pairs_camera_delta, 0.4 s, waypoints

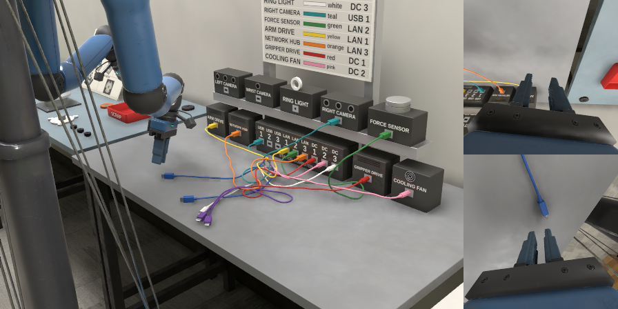R -219 13 1603, -19 96 21, -29 15 -95, 18. L -311 -190 1785, 35 79 49, -45 -32 83, 34. Base. Camera 654, -5 -93 -38

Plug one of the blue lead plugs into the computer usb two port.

R: position x=-12 y=-21 z=-18 rotation rx=+17.5 ry=+0.1 rz=+10.9 | L: position x=+0 y=+0 z=+0 rotation rx=+0.1 ry=+0.0 rz=+0.1 | base forward=+0 left=+0 turn_left=+0.0
